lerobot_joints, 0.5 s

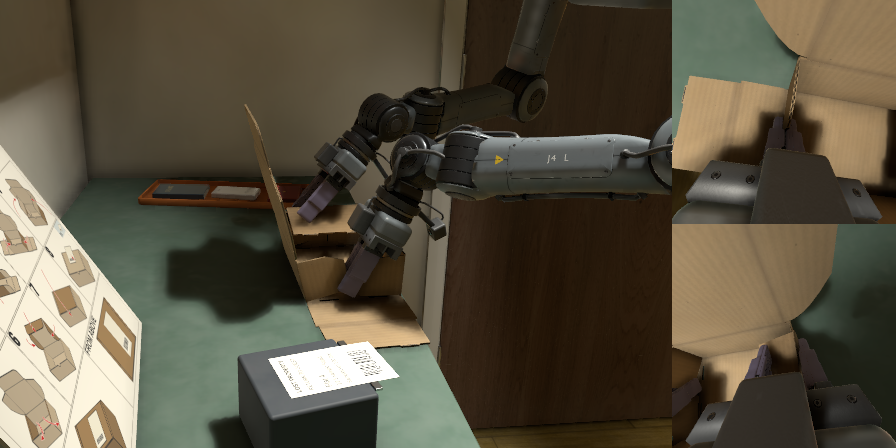R joints 1 13 -32 98 9 -53 24, 522 -92 878, 66 14 -74, 10 -99 -10, 41. L joints 14 25 -53 95 -3 -68 63, 475 111 828, 48 4 -88, 8 -100 0, 6. Torso joints 538. Base. Camera 624 1017 1242, -13 -93 -33, -99 13 2
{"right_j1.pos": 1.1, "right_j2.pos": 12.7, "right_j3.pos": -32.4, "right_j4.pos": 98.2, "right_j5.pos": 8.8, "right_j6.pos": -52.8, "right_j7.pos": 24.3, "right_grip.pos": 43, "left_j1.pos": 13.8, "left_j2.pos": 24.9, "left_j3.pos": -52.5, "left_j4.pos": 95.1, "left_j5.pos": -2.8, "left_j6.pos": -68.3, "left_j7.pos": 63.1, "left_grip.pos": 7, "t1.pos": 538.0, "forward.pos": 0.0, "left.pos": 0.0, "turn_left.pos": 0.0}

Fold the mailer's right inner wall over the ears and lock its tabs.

{"right_j1.pos": 1.2, "right_j2.pos": 12.8, "right_j3.pos": -32.5, "right_j4.pos": 98.1, "right_j5.pos": 9.0, "right_j6.pos": -52.8, "right_j7.pos": 24.3, "right_grip.pos": 43, "left_j1.pos": 13.7, "left_j2.pos": 24.9, "left_j3.pos": -52.4, "left_j4.pos": 95.1, "left_j5.pos": -2.9, "left_j6.pos": -68.2, "left_j7.pos": 63.1, "left_grip.pos": 28, "t1.pos": 537.9, "forward.pos": 0.0, "left.pos": 0.1, "turn_left.pos": 0.0}
